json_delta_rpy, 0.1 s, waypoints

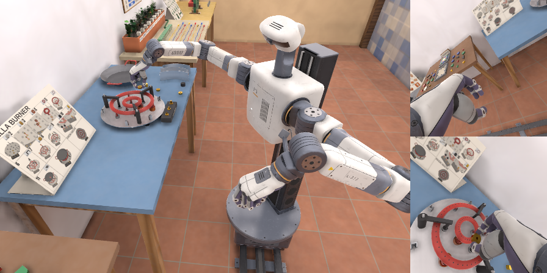R 549 -504 164, 0 -1 -100, 92 -38 0, 10, tips 15 29 124, 15 63 125, 7 45 63, -10 43 56, -22 42 51. L 420 410 223, 0 -1 -100, -94 34 0, 25, tips 15 -27 124, 24 -67 126, 7 -67 126, -10 -40 66, -21 -40 60. Base. Camera 709 778 819, -30 -72 -63, -92 39 -1

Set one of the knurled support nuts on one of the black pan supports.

{"right": {"position": {"x": 28.3, "y": 75.1, "z": 12.1}, "rotation": {"roll": 0.7, "pitch": -0.4, "yaw": 13.4}, "grip": 0.00, "thumb": {"thumb_x": 0.9, "thumb_y": 13.8, "thumb_z": -3.7}, "index": {"index_x": 2.0, "index_y": -12.9, "index_z": -4.0}, "middle": {"middle_x": 0.0, "middle_y": 0.1, "middle_z": 0.0}, "ring": {"ring_x": -0.2, "ring_y": 0.3, "ring_z": -0.3}, "little": {"little_x": 0.7, "little_y": -1.0, "little_z": 0.7}}, "left": {"position": {"x": 0.0, "y": -0.8, "z": 0.0}, "thumb": {"thumb_x": 0.1, "thumb_y": 0.3, "thumb_z": 0.3}, "middle": {"middle_x": 0.0, "middle_y": 0.1, "middle_z": 0.0}, "ring": {"ring_x": 0.0, "ring_y": 0.0, "ring_z": -0.2}, "little": {"little_x": -0.4, "little_y": -0.1, "little_z": -0.5}}}
